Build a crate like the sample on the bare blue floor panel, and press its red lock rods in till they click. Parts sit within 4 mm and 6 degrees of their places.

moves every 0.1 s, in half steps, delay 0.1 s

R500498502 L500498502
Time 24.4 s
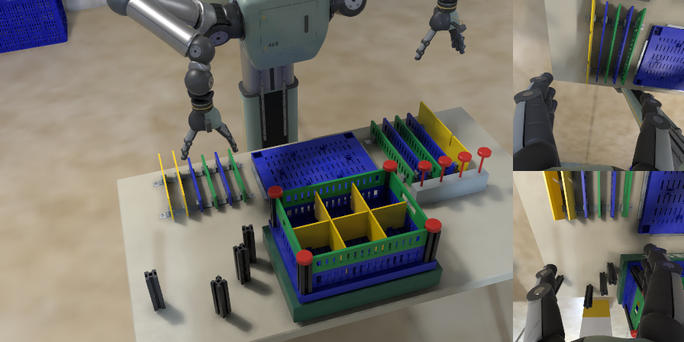C540 R449753570500600501595500531126t500425645i523574647m500574647r477574647e398654618 L637732662500600499405499469126t500576645i523426647m500426647r477426647e622644736

R498494502 L500494502
R498480502e502482498 L498480502e500482498
R500464502e502464498 L497464504e500464498
R500450502e502454500 L499450504e498454498
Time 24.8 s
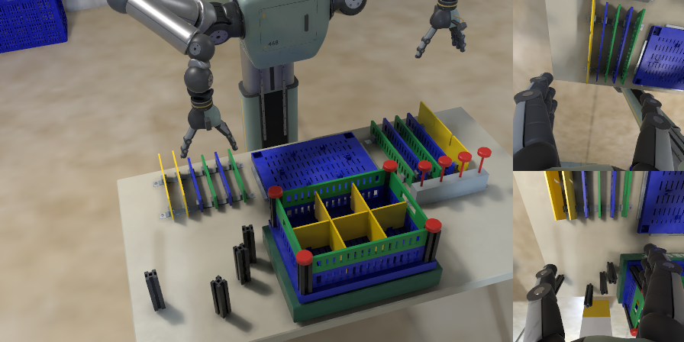C540 R449750570500600501595500531126t500425645i523574647m500574647r477574647e398652618 L637729662500600499405499469126t500576645i523426647m500426647r477426647e621643736

R497452504e502458500 L499452504e498456498
R500454502e502458500 L498454502e500458498
R500460502e502460498 L498460502e503460496
R500464502e501462496 L500464502e505462497
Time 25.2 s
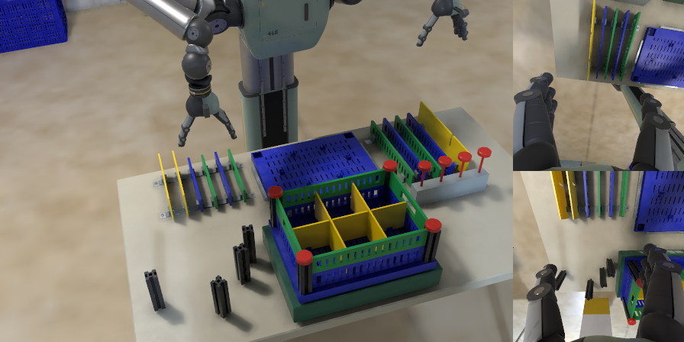C540 R449740570500600501595500531126t500425645i523574647m500574647r477574647e398643619 L636719662500600499405499469126t500576645i523426647m500426647r477426647e621633736

R500474502e501466494 L500474502e507466495
R500488502
hold
hold
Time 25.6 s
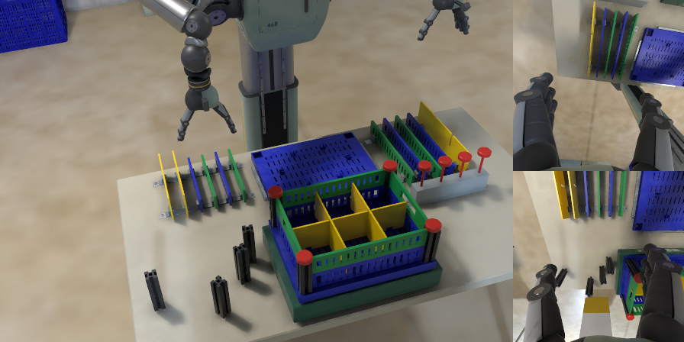C540 R449736570500600501595500531126t500425645i523574647m500574647r477574647e399636618 L637715662499600500405499469126t500576645i523426647m500426647r477426647e622627736

hold
hold
hold
L500498502500498500500
L500500502498494502500
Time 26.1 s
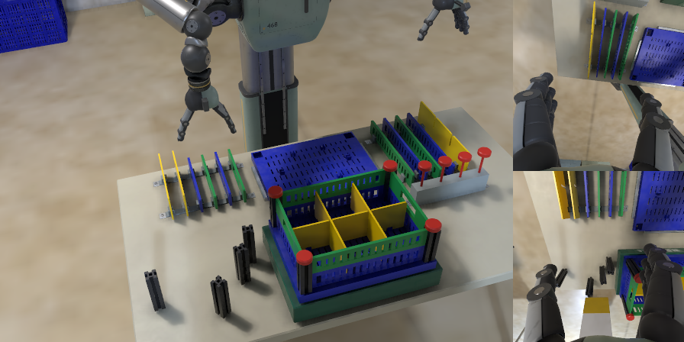C540 R449736570500600501595500531126t500425645i523574647m500574647r477574647e399636618 L637715662500600499405499468126t500576645i523426647m500426647r477426647e622627736

L502504500495488505500
L502508500495482507500
L502510500494476509500
L502512498492472511500
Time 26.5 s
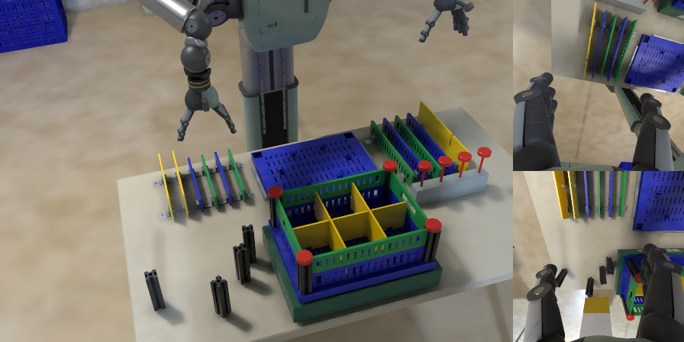C540 R449736570500600501595500531126t500425645i523574647m500574647r477574647e399636618 L637716661496600496409495459126t500576645i523426647m500426647r477426647e623629737

L503516496491466513500
L501518494493462517500e527546516
L498522489492458521500e532554514
L497526485493454523500e532560514
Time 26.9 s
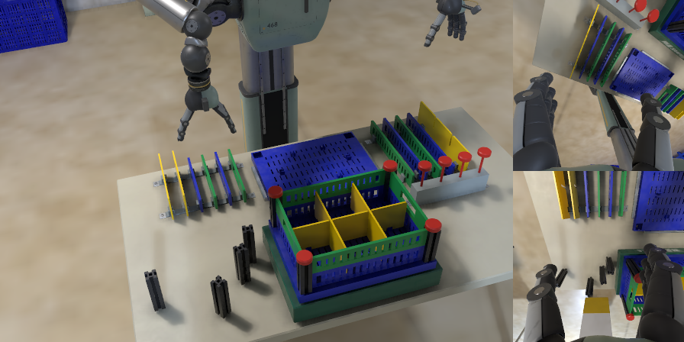C540 R449736570500600501595500531126t500425645i523574647m500574647r477574647e399636618 L637721659485598486428479434126t500576645i523426647m500426647r477426647e629640742

L496530481495452526500e533564509
L491532476498450528500e534568505
L486532469500450531500e533568498
L479534461503448535500e536578491
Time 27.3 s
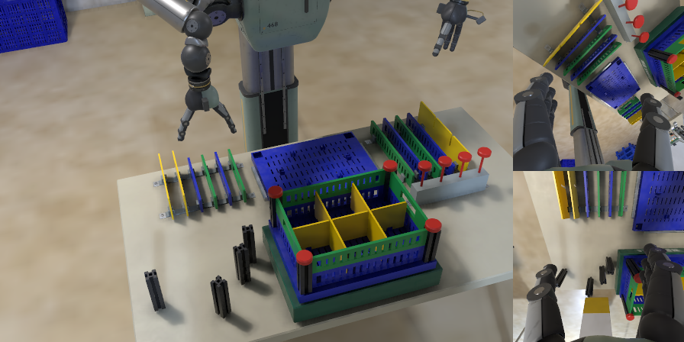C540 R449736570500600501595500531126t500425645i523574647m500574647r477574647e399636618 L636728654471593476463466413126t500576645i523426647m500426647r477426647e636655744

L472534454507448538500e536578483
L467536449511450539500e534578472
L460534443515452540500e532576461
L453530438520454541500e532574449
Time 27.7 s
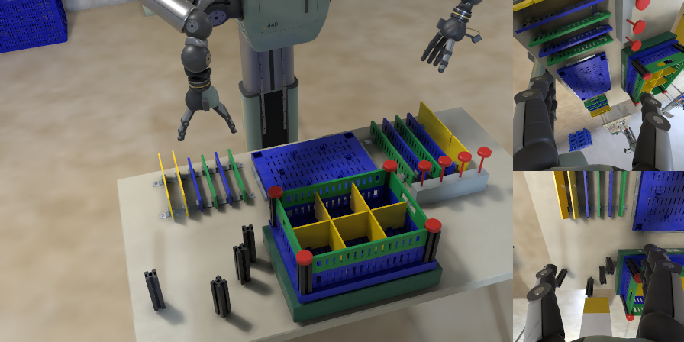C540 R449736570500600501595500531126t500425645i523574647m500574647r477574647e399636618 L630735644457585469504468405126t500576645i523426647m500426647r477426647e642667740

L448526435525458540500e529566436
L443524430529460538500
L435520428534462535500
Re502498498 L430516429537466532500e517542412
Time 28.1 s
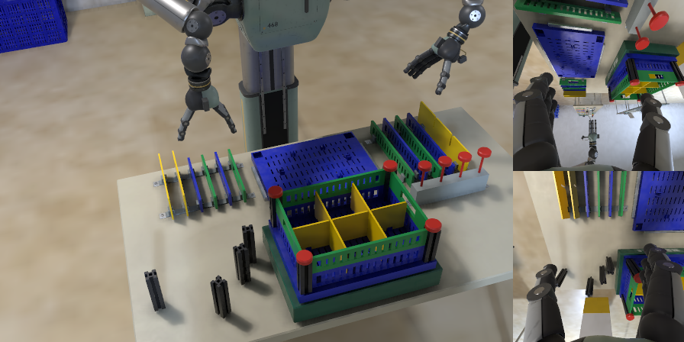C540 R449736570500600501595500531126t500425645i523574647m500574647r477574647e399636618 L616742626440575470543499410126t500576645i523426647m500426647r477426647e649685723

L430510429540468526500e515522405
L427504426545468521500e507512393
L428502433546470515500e503506391
L430500439547470509500e494494395
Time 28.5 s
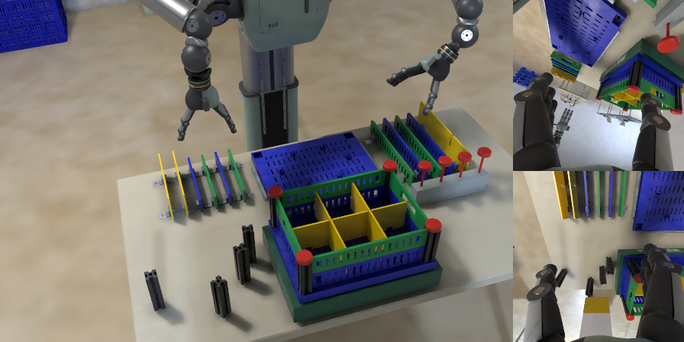C540 R449736570500600501595500531126t500425645i523574647m500574647r477574647e399636618 L601744611433572480559534427126t500576645i523426647m500426647r477426647e651689701

L435498446546470503500e490482398
L442498452545470497500e483470401
L449498459545468490500e480460406
L458496463542466484500e472450413
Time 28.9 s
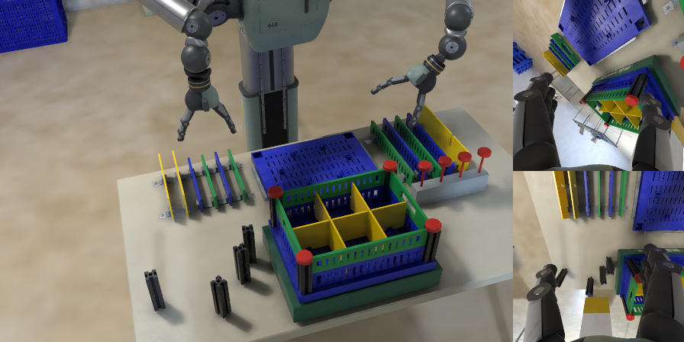C540 R449736570500600501595500531126t500425645i523574647m500574647r477574647e398636618 L589744601436576490571553454126t500576645i523426647m500426647r477426647e649685685

L468496467538466481500e463440417
L478494469535464478500e458440422
L487490471532462474500e458438433
L497488475526462471500e453434440
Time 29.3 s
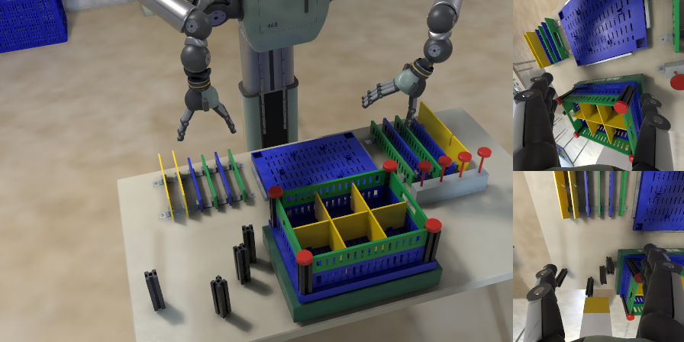C540 R449736570500600501595500531126t500425645i523574647m500574647r477574647e398636618 L583743593450586499586550491126t500576645i523426647m500426647r477426647e642673668

L505486476522462472500e453436450
L511482478518462471500e452440456
L516480479512462470500e452442464
L520478482510462471500e453444470
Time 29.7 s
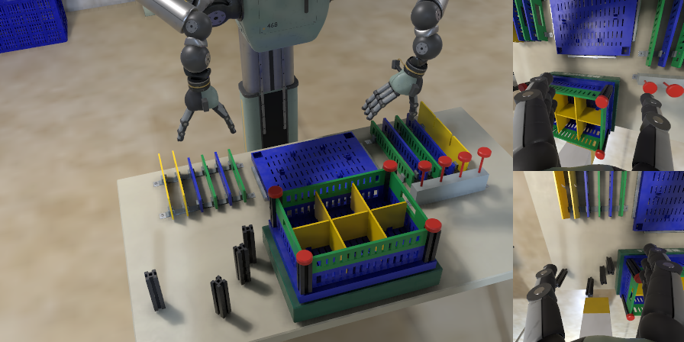C540 R449736570500600501595500531126t500425645i523574647m500574647r477574647e398636618 L585740587469595503593529523126t500576645i523426647m500426647r477426647e632659657

L524476484507466475500e456450477
L524474484503468476500e457454481
L523476488500472478500e462462484
L522476490500476482500e466466487
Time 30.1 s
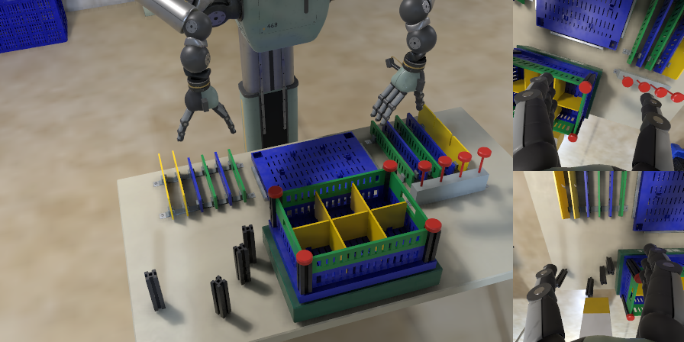C540 R449736570500600501595500531126t500425645i523574647m500574647r477574647e398636618 L590736583487599502587510548126t500576645i523426647m500426647r477426647e623647652

L520480492499480484500e469472490
L517482495498482487500e474480489
L513486496498488491500e481486492
L508490500499492494500
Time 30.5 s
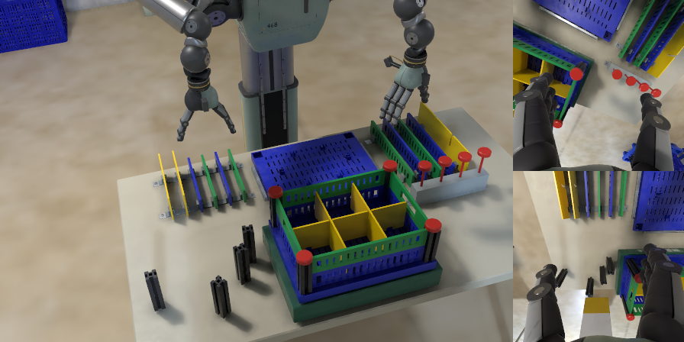C540 R448736570500600501595500531126t500425645i523574647m500574647r477574647e398636618 L594732581498600500580501560126t500576645i523426647m500426647r477426647e617641651

hold
L502498502
hold
hold
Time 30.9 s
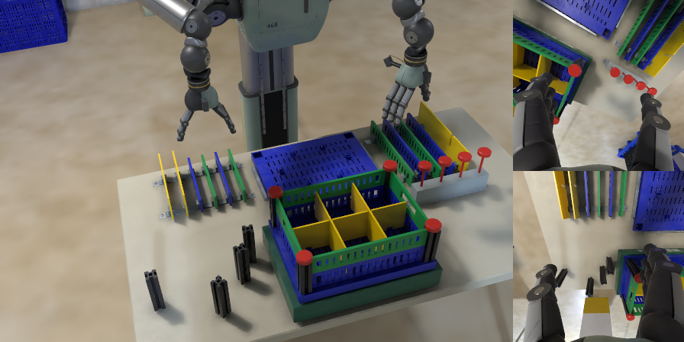C540 R449736570500600501595500531126t500425645i523574647m500574647r477574647e398636618 L595731580500600500578500562126t500576645i523426647m500426647r477426647e615639651

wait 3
L501498506
hold
hold
R499496504 L501498504
R499488504
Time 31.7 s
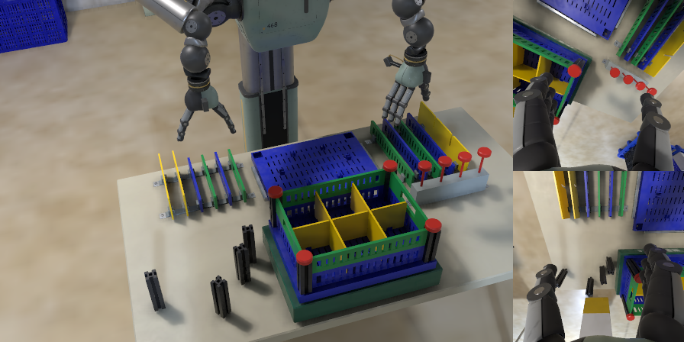C540 R449736570500600501595500531126t500425645i523574647m500574647r477574647e398636619 L595731581500600500578500562126t500576645i523426647m500426647r477426647e616639651

R501478504
R502474502
R502476502
R502486502
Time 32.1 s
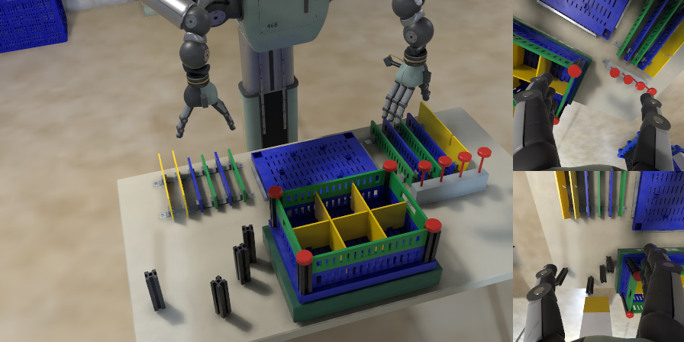C540 R448732570500600501595500531126t500425645i523574647m500574647r477574647e398634620 L595731581500600500578500562126t500576645i523426647m500426647r477426647e616639651

hold
hold
hold
hold
R501496506
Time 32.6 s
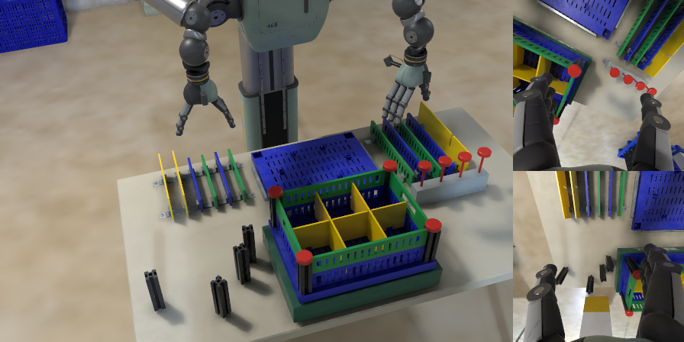C540 R449731570500600501595500531126t500425645i523574647m500574647r477574647e399634620 L595731581500600500578500562126t500576645i523426647m500426647r477426647e616639651

hold
hold
hold
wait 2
R498496502498502500500
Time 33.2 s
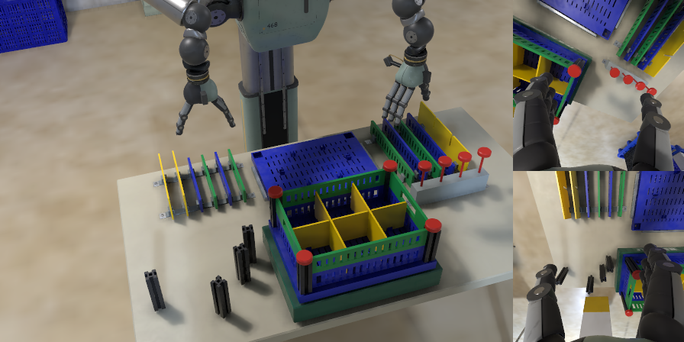C540 R449731570500600501595500531126t500425645i523574647m500574647r477574647e398634620 L595731581500600500578500562126t500576645i523426647m500426647r477426647e616639651

R494494501496502497500
R490494498496502497500
R489492496496504497500
R487490493495506495500
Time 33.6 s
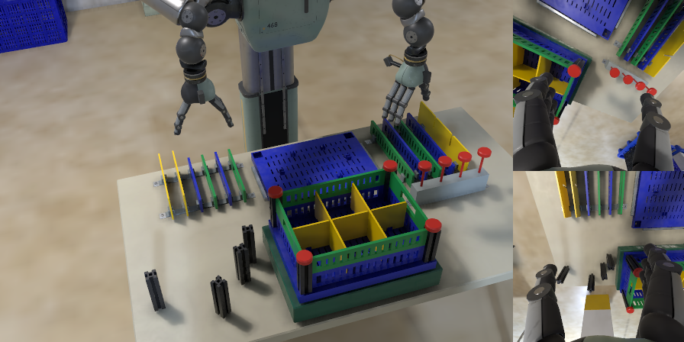C540 R447730569502600498596499529126t500425645i523574647m500574647r477574647e396635622 L595731581500600500578500562126t500576645i523426647m500426647r477426647e616639651

R485490491493506495500e483506515
R482490490491506492500e484504519
R480488490491508492500
R480488490489508492500
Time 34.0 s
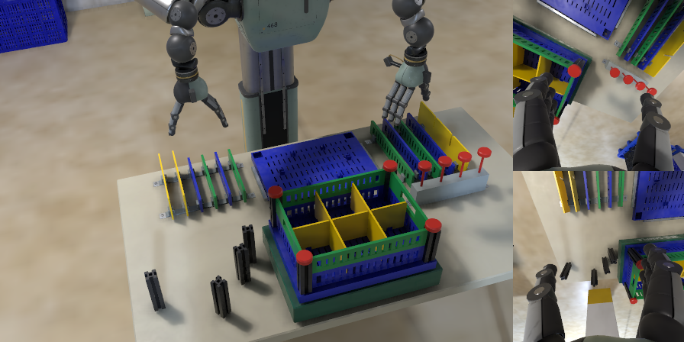C540 R443728566507599493597495524126t500425645i523574647m500574647r477574647e390637627 L595731581500600500578500562126t500576645i523426647m500426647r477426647e616639651

R480490488490508490500e473518521
R478490486490508488500e473520523
R480490486488510487500e473524523
R482492486488510487500e471530523
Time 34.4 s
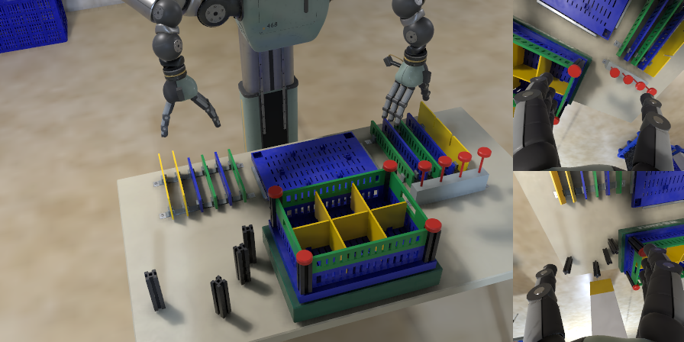C540 R439726563514598485597489519126t500425645i523574647m500574647r477574647e385641632 L595731581500600500578500562126t500576645i523426647m500426647r477426647e616639651

R486494487489508486500e471534521
R489496486489508486500e472540519
R495498485489506484500e475544515
R499498484487506483500e475550513
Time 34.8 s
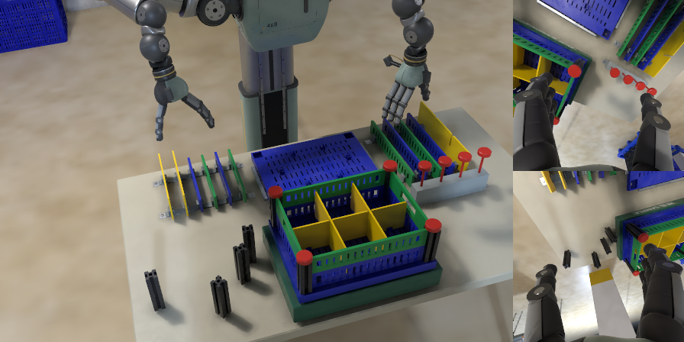C540 R436726558526593475596477514126t500425645i523574647m500574647r477574647e376652638 L594731581500600500578500562126t500576645i523426647m500426647r477426647e616639651

R506498481487506483500
R514500480487504481500
R522500480487502481500e484560499
R531498478487500481500e487564491
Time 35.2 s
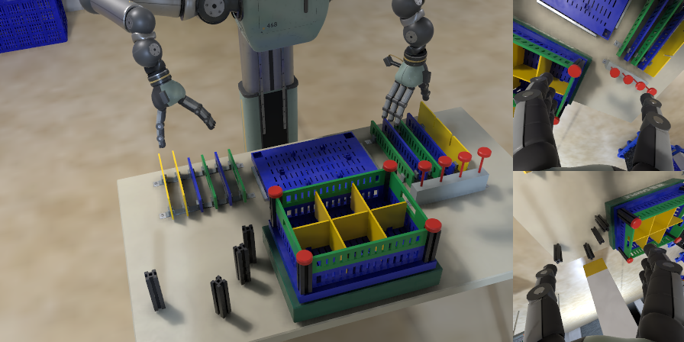C540 R440726552537586466593465514126t500425645i523574647m500574647r477574647e372665640 L594731581500600500578500562126t500576645i523426647m500426647r477426647e616639651

R539496477487498481500e493566484
R550494475487496481500e496568477
R558490475487494483500e504564468
R568486475487492483500
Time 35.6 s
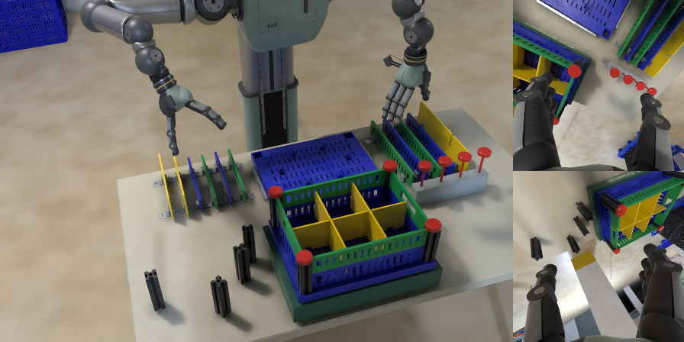C540 R450725546550577459587455520126t500425645i523574647m500574647r477574647e371677636 L594731581500600500578500562126t500576645i523426647m500426647r477426647e616639651

R576486478487490485500e517556456 Le497502495
R581484481486488487500e520546453
R591482483486482489500e527540446
R591494494489478496500e534534440
